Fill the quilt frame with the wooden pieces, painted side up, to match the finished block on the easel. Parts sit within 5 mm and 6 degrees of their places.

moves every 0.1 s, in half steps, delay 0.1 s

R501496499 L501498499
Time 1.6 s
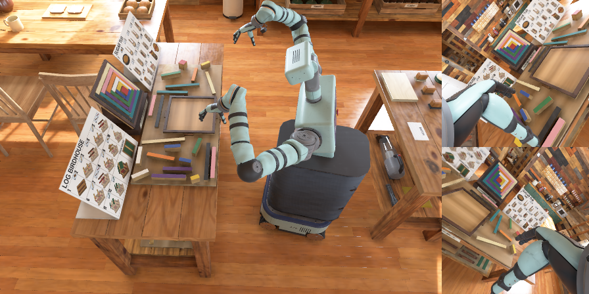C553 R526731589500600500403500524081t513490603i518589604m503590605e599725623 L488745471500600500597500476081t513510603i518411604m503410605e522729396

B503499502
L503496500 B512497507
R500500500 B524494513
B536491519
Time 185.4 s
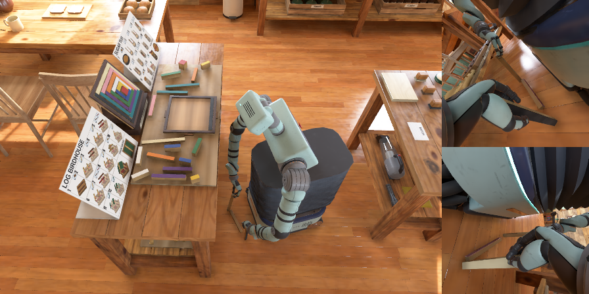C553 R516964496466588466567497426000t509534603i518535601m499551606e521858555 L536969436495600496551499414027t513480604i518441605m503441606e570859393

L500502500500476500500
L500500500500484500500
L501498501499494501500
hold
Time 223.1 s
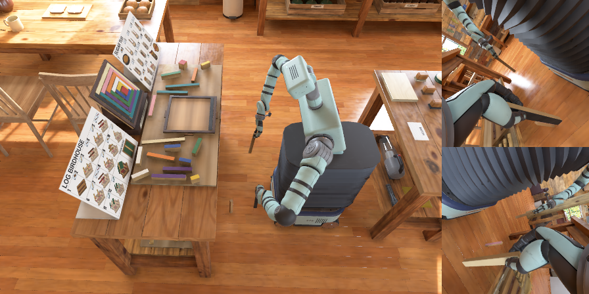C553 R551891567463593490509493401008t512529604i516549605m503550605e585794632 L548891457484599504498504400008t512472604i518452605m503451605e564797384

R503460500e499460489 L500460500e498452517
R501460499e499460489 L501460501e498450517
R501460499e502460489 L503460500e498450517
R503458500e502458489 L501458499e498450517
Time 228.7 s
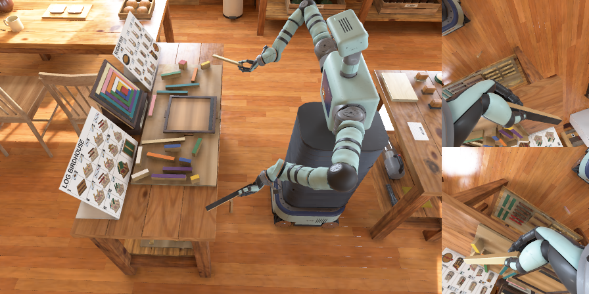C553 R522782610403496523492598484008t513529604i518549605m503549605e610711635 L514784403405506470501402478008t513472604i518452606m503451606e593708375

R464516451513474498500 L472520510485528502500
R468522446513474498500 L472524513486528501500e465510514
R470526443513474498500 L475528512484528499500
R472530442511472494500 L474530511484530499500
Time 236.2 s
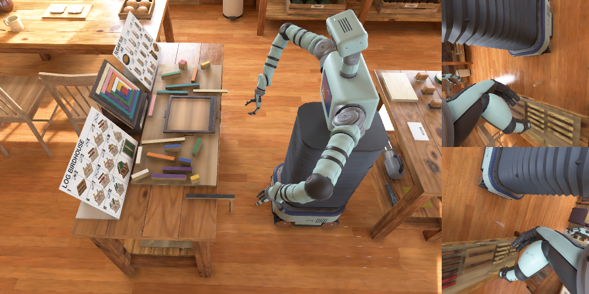C553 R538840577427569502537543418045t512510605i518568605m503568605e588740627 L542838422439578489466461415039t512487604i518435606m503435606e581730380

R520520493482518478500 L518514516517480478500
R521520492482518478500 L518514516517480478500
R521518492482518478500 L518514516517480478500
R521520495481518477500 L516514515517480478500
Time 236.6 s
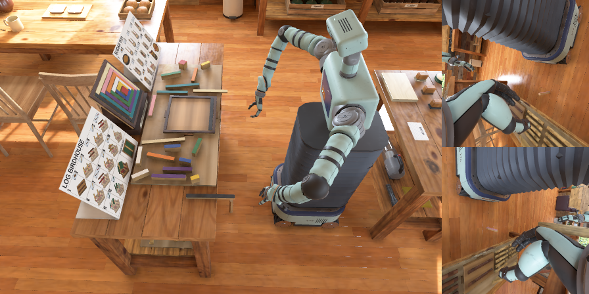C553 R542845576440580501531524408045t512510605i518568605m503568605e586742625 L546843426455589491474478406039t512487604i518435606m503435606e578733381

R521520492479518478500 L515514516516480477500
R522518493481518477500 L512514516516480477500
R521518495482518478500 L511512518516480479500
R518516495483518480500 L511512515515482481500
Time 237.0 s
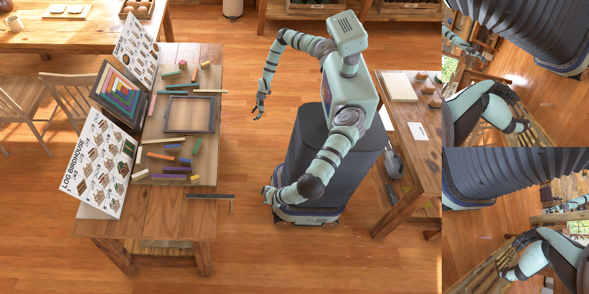C553 R547851574454589495520505402045t512510605i518568605m503568605e584745623 L550847429473596497487494401039t512487604i518435606m503435606e575736384

R515512495487514485500 L509508511512486484500
R511506497492508490500 L507504507507490490500
R506502497497504494500
L501498501501500499500
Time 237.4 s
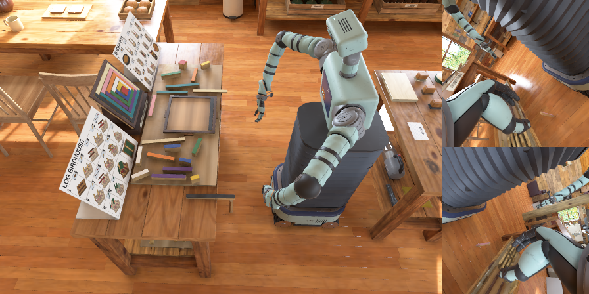C553 R551854573464593490509493401045t512510605i518568605m503568605e583748622 L552849432485599503498503400039t512487604i518435606m503435606e574739386

R503498500
hold
L503498500
hold
R503500500 L503500500
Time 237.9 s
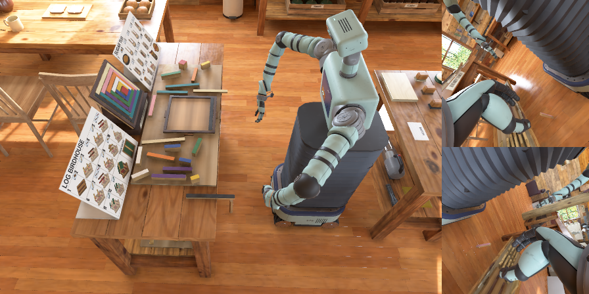C553 R551854572465593490508493401045t512510605i518568605m503568605e583748621 L552849432486599504498504400039t512487604i518435606m503435606e574740386

R503510500e507518504 L503510500e503516497
R503522500499500499500e509532508 L503520500e502528491
R503530500e503540511 L503530500e498538490
R500538500e501548511 L501540501e497546492
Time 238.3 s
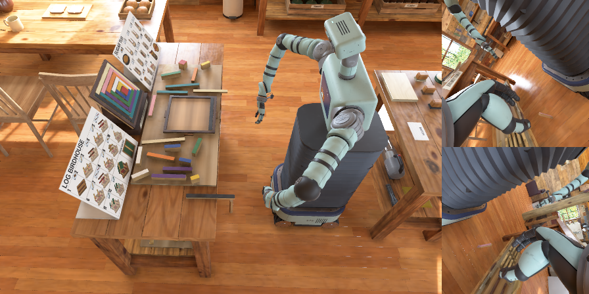C553 R551859572466593490508492401045t512510605i518568605m503568605e584752622 L552853432486599504498504400039t512487604i518435606m503435606e574743385

R500548500e500556508 L500550500500500497500e497554492
R503550500e499556507 L501548499e495556493
R503544500500500500500e498552509 L503544500e495550493
R503536500e496544510 L503538500e495544490
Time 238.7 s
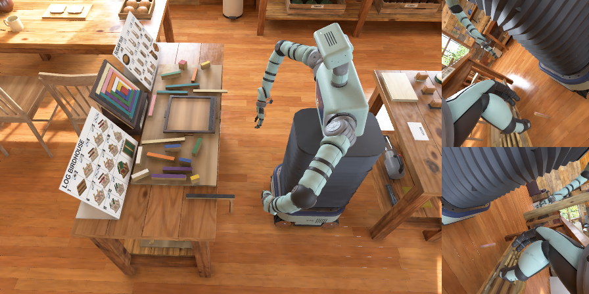C553 R551870572466594490508492401045t512510605i518568605m503568605e585764624 L552865432488599504498504400039t512487604i518435606m503435606e574754383

R503536500e496544510 L503536500e494542492
R500538500e498546509 L501538501e494544492
R503538500e496544510 L501536501e494544492
R501536501e495544509 L501536499e492544490
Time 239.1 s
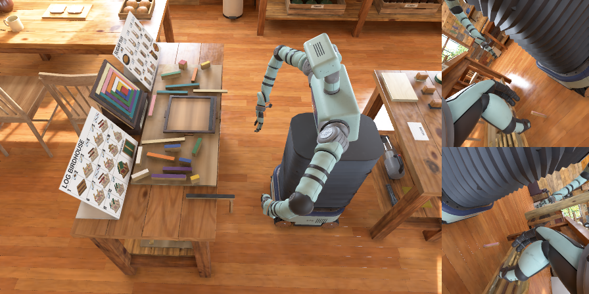C553 R552879572466594490508492401045t512510605i518568605m503568605e584774627 L553874432487599504498504400039t512487604i518435606m503435606e573764381

R500538500e495546509 L501538499e494546492
R501536499e495544509 L501536501e491544492
R501536501500500500500e496544510 L501536501e491544492
R503536500e496546510 L500536500e492544490
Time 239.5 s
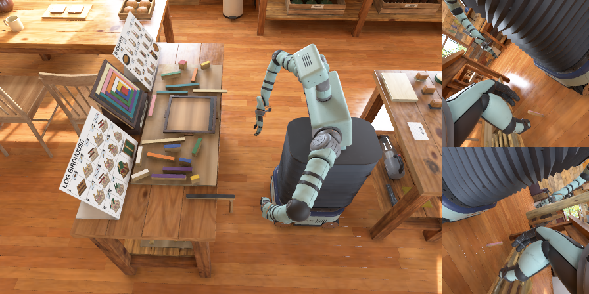C553 R552888572466594490508492401045t512510605i518568605m503568605e584784629 L553883432487599504498504400039t512487604i518435606m503435606e572774379

R501538499e495546509 L500538500e492546490
R500538500e495546509 L501538499e494546492
R500534500e496544510 L500536500e494542492
R500532500e496542510 L501534501e494542492
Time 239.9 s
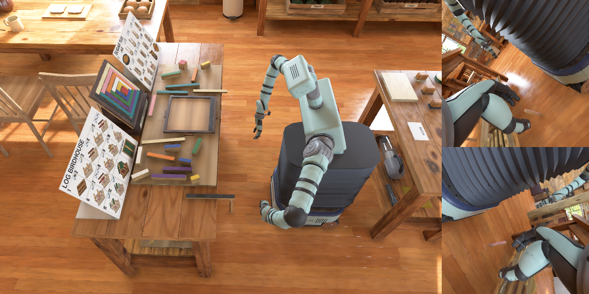C553 R552897572467594490508492401045t512510605i518568605m503568605e583794631 L553892432487599504498503400039t512487604i518435606m503435606e571784377

R500532500499500501500e496544510 L500532500e494540492
R500528500e496540510 L500528500e494536492
R499520501500500503500e498532511 L499520501500500503500e495528490
R497508500e499518507
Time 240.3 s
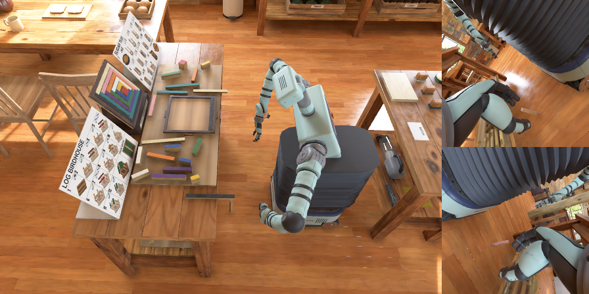C553 R551904572466594490508492401045t512510605i518568605m503568605e583802634 L552899432487599504498503400039t512487604i518435606m503435606e570792374

R499498499 L500498500
L500496500501500501500
hold
L503502500
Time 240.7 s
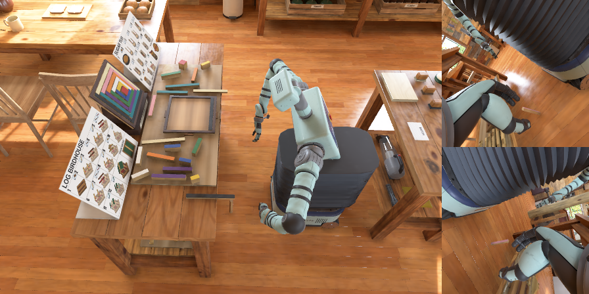C553 R551904572465593490508492401045t512510605i518568605m503568605e583804635 L552899432485599504498504400039t512487604i518435606m503435606e570793373

hold
B500501500
B502507500
B505517500
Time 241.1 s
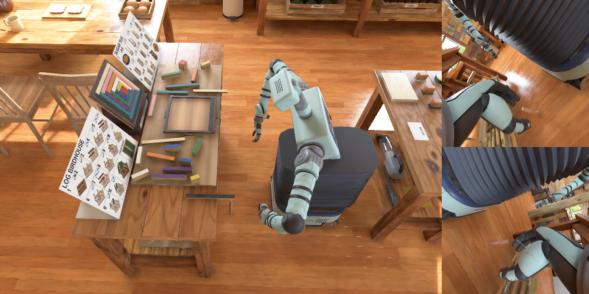C553 R551904572465593490508492401045t512510605i518568605m503568605e583804635 L552899432486599504498504400039t512487604i518435606m503435606e570793373

B508526500
B511535500
B514543500
B516550500
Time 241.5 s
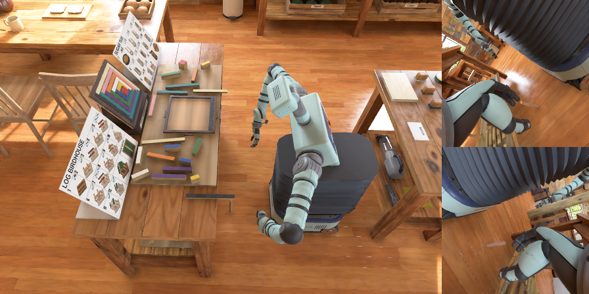C553 R546904559465593490508492401045t512510605i518568605m503568605e579804624 L547899419486599504498504400039t512487604i518435606m503435606e566794363

B517555500
B518559501
B519562501
B520564500
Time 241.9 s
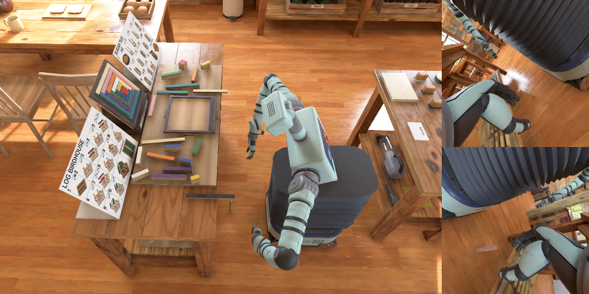C553 R538904534465593490509492401045t512510605i518568605m503568605e571804600 L539899394486599504499504400039t512487604i518435606m503435606e558794339

B519563500
B518561501
B518557501
B517552500
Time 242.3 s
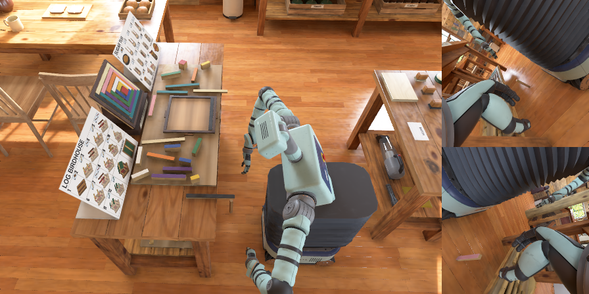C553 R528904506465593490509492401045t512510605i518568605m503568605e562804573 L530899366486599504499504400039t512487604i518435606m503435606e549794311

B514546500
R503498503499500501500 B512538500
B509530500
B506521500
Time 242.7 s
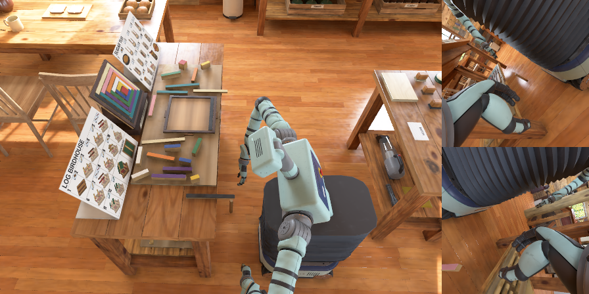C553 R522904488465593490509492401045t512510605i518568605m503568605e555804552 L523900347486599504499504400039t512487604i518435606m503435606e542794291

B503511500
hold
R501500501
hold
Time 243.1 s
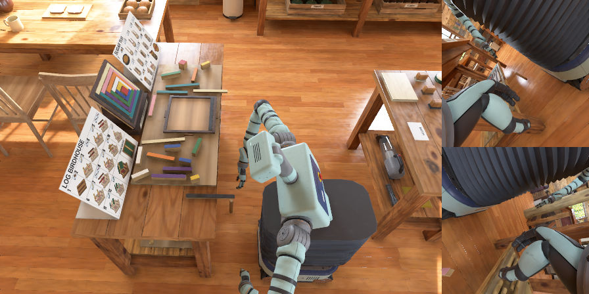C553 R521904484465593490509492401045t512510605i518568605m503568605e553804546 L522899343486599504499504400039t512487604i518435606m503435606e540794285

hold
hold
hold
hold
R499512499500506500500
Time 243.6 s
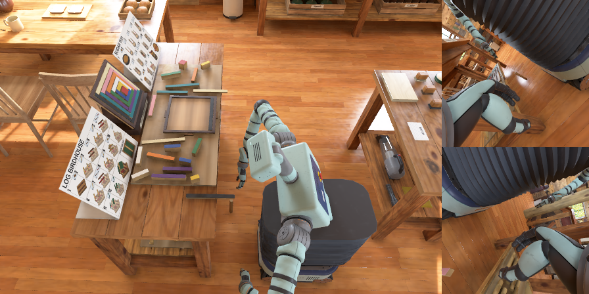C553 R521904484465593489509492401045t512510605i518568605m503568605e553805546 L522899343486599504499504400039t512487604i518435606m503435606e540794285

R494528497501514499500
R490540496500522497500
R487548496500526497500
R489552498501528496500
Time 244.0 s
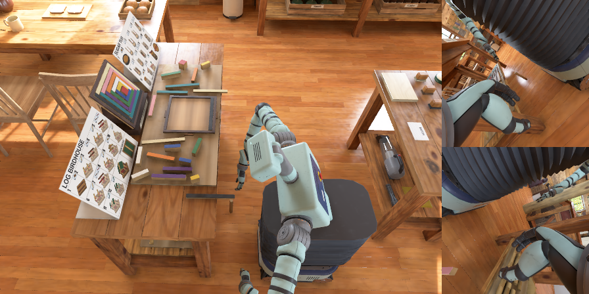C553 R519910483466594493499492400045t512510605i518568605m503568605e556811545 L522899343486599504499504400039t512487604i518435606m503435606e540794285

R490552496501528496500
R490550496501528499500
R490546499501528499500
R492544500501528499500
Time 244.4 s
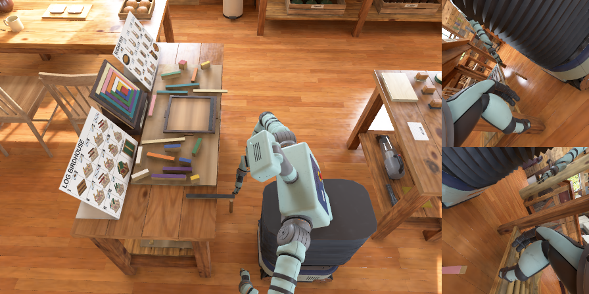C553 R516923483468595500478492403045t512510605i518568605m503568605e563825541 L522899344486599504499504400039t512487604i518435606m503435606e540794285

R492542500501528499500
R494540500501528499500
R494538500501528501500
R496538502501526501500
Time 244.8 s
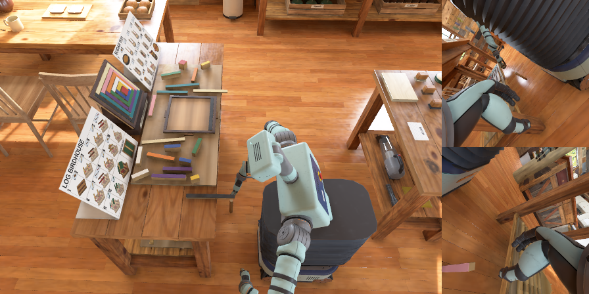C553 R514933483471595507458494410045t512510605i518568605m503568605e571837534 L522899343486599504499504400039t512487604i518435606m503435606e540794285

R496538502501528499500
R496536502501528499500
R496534502501528499500
R497536500501530499500
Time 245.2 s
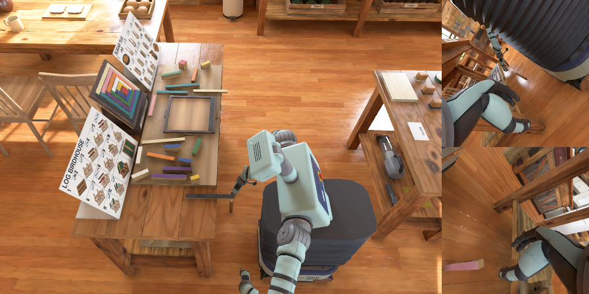C553 R513942484474596513440494420045t512510605i518568605m503568605e579847524 L522899343486599504499504400039t512487604i518435606m503435606e540794285

R497536500501530499500
R497534500501530499500
R496534502503532497500
R499534501501534496500
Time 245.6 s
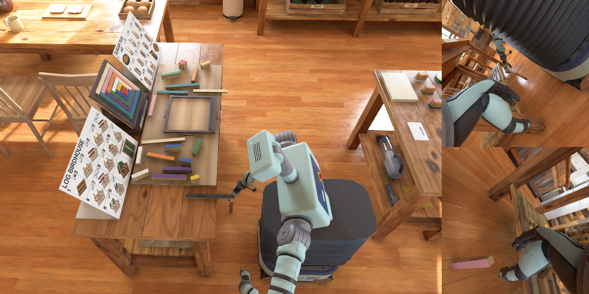C553 R512950484479596518423496436045t512510605i518568605m503568605e585855511 L522899343486599504499504400039t512487604i518435606m503435606e540794285

R499532501501532496500
R499526501503526497500
R499518499503518497500
R499508499501510499500
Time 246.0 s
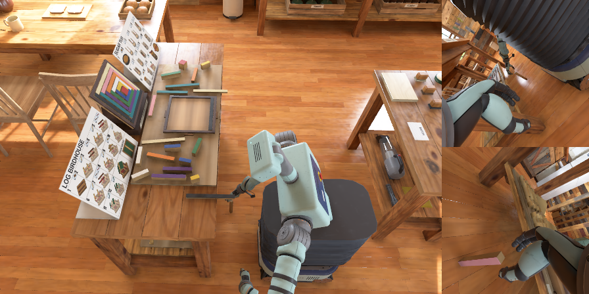C553 R512958485488597523411499455045t512510605i518568605m503568605e586861496 L522900343486599504499504400039t512487604i518435606m503435606e540794285

hold
hold
hold
hold
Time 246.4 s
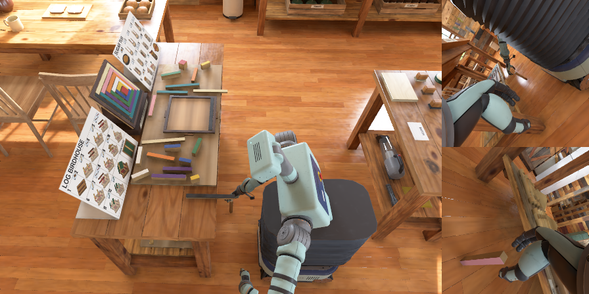C553 R512960485489597524409500459045t512510605i518568605m503568605e586862493 L522900343486599504499504400039t512487604i518435606m503435606e540794285

hold
R499496499
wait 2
R500498500
hold
R500506500500502500500t500502500i500499500m500499500
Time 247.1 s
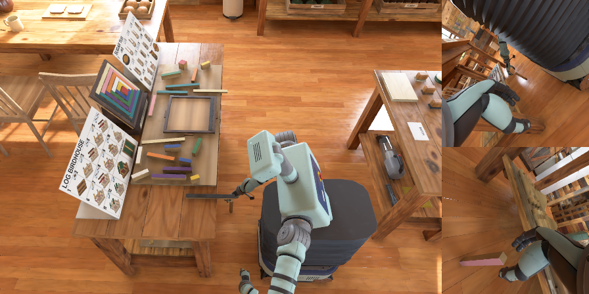C553 R512959485489596524409500459045t512510605i518568605m503568605e586863492 L522900343486599504499504400039t512487604i518435606m503435606e540794285

R499520499500504500500t501508499i500496500m500498500
R499530499t500503500i500498500
R500534500t500505500i500497500m500498500
R500530500t500499500m500498500
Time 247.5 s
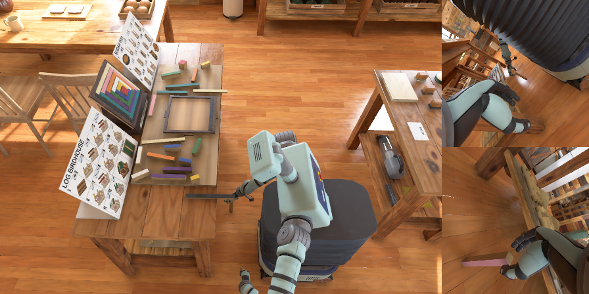C553 R512965485490597524408500461039t513515605i518566605m503567605e582864489 L522900343486599504499504400039t512487604i518435606m503435606e540794285

R501522499i500499500
R501514499
R500508500t500499500
hold
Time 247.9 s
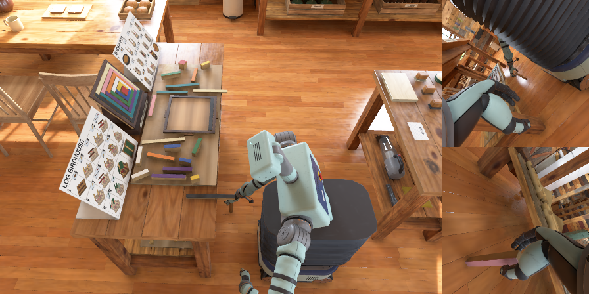C553 R512970484490596524408500461038t513514605i518565605m503565605e575865486 L522900343486599504499504400039t512487604i518435606m503435606e540794285

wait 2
R501498501t500505500i500495500m500495500
hold
Rt500505500i500495500m500495500
Rt500505500i500495500m500495500
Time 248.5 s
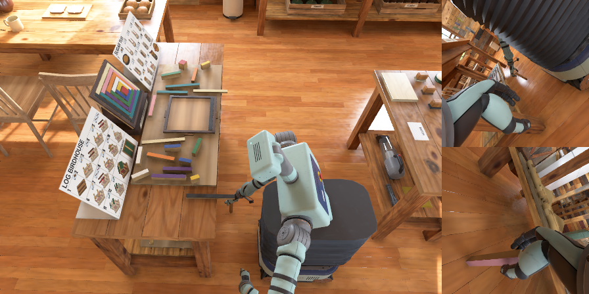C553 R512971485490596524408500461032t513517605i518561605m503561605e574865486 L522900343486599504499504400039t512487604i518435606m503435606e540794285

Rt500504500i500495500m500495500
Rt500504500i500495500m500495500
Rt500505500i500494500m500494500
Rt500505500i500494500m500494500
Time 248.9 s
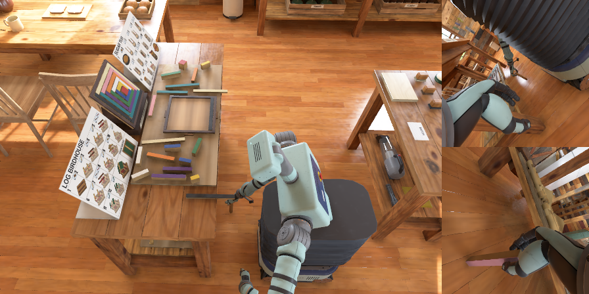C553 R512971485490596524408500461022t513522605i518556605m503556605e574865486 L522900343486599504499504400039t512487604i518435606m503435606e540794285

Rt500505500i500494500m500494500
Rt500504499i500497499m500499499
R503498500t501512496i500494497m501497498
Rt501519493i499490496m501495497
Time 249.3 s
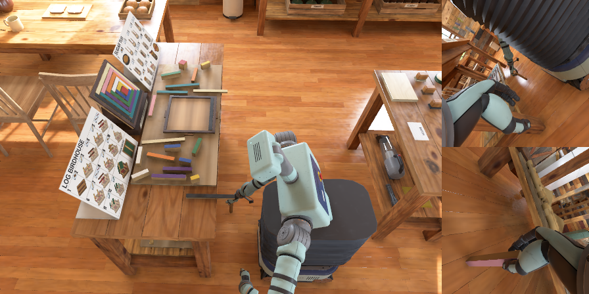C553 R512970485490596524408500461016t513523605i518551606m503552606e574865486 L522900343486599504499504400039t512487604i518435606m503435606e540794285

Rt502520492i499488495m501494497
R500496500t501519493m500493497
hold
Rt501518494i499487496
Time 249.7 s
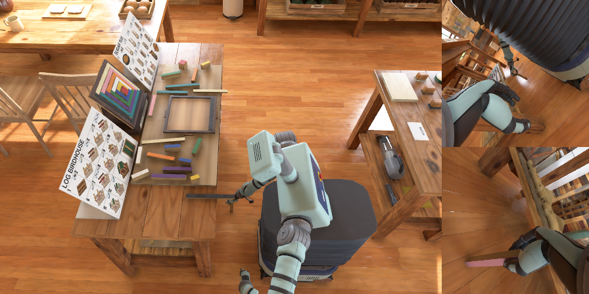C553 R512971484490596524408500461014t513526604i518552605m504552605e575865486 L522900343486599504499504400039t512487604i518435606m503435606e540794285

hold
hold
hold
hold
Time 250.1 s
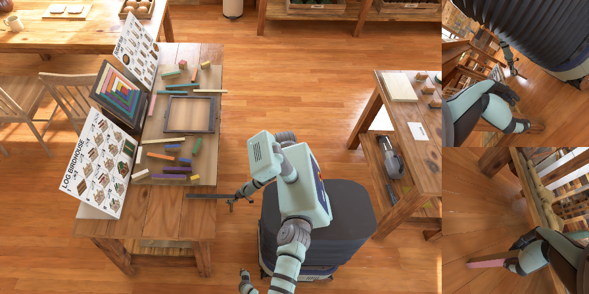C553 R512971485490596524408500461014t513525604i517552606m503552605e575865486 L522900343486599504499504400039t512487604i518435606m503435606e540794285

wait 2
R500496500
R500492500
R501490501
R501488501
R500488500
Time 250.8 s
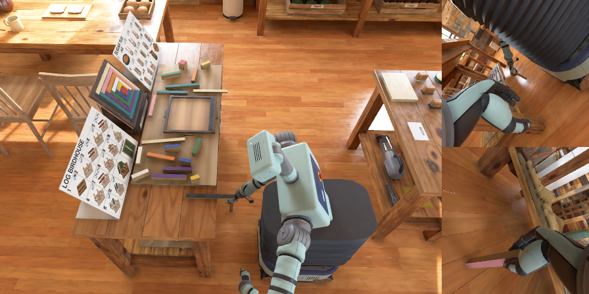C553 R512970485490596524408500461014t513525604i517552606m503552605e576865486 L522900343486599504499504400039t512487604i518435606m503435606e540794285

hold
hold
hold
R501484501
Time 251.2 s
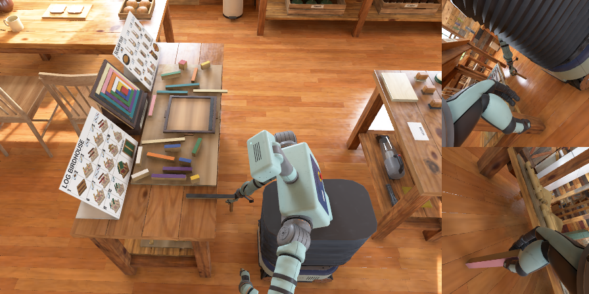C553 R512969485490596524408500461014t513525604i517552606m503552605e577865487 L522900343486599504499504400039t512487604i518435606m503435606e540794285

R501470501
R503470500497492503500
R501474501497484506500
R503470503499476507500
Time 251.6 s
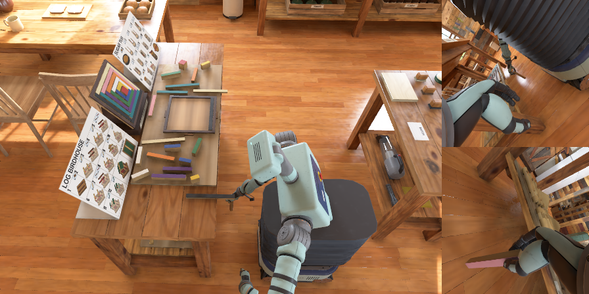C553 R512963485488596523410499457014t513525604i517552606m503552605e582864491 L522900343486599504499504400039t512487604i518435606m503435606e540794285

R506462503498470509500
R506458503498468509500
R507458501498468509500
R507456501497468506500
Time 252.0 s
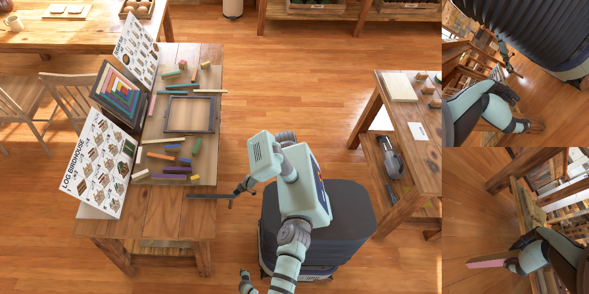C553 R512955485477595519422493438014t513525604i517552606m503552605e584859504 L522899343486599504499504400039t512487604i518435606m503435606e540794285

R504456501499468504500
R504456501499470504500
R506454503497470503500
R506452503499470501500
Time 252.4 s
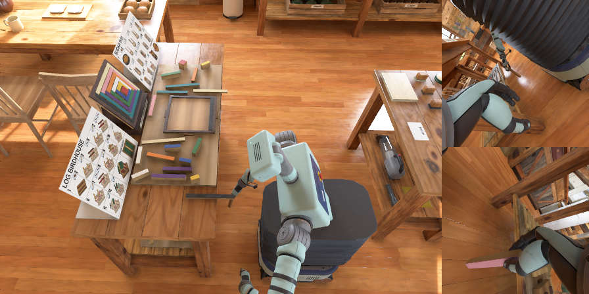C553 R514946485470595512438491422014t513525604i517552606m503552605e582851519 L522900343486599504499504400039t512487604i518435606m503435606e540794285

R504452501499472501500
R504452501499472501500
R506450500499472501500
R506448500499472501500
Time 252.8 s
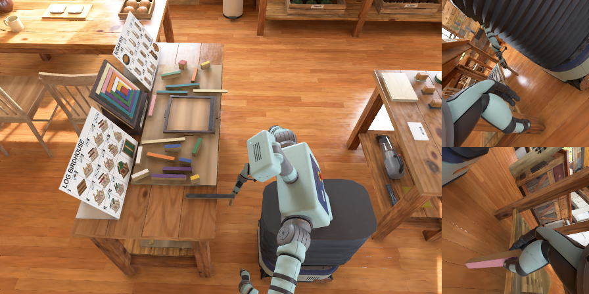C553 R515936484467594506457490410014t513525604i517552606m503552605e575841531 L522900343486599504499504400039t512487604i518435606m503435606e540794285

R507448501499472501500
R507446501500472500500
R508442500500472500500
R511438499500470503500
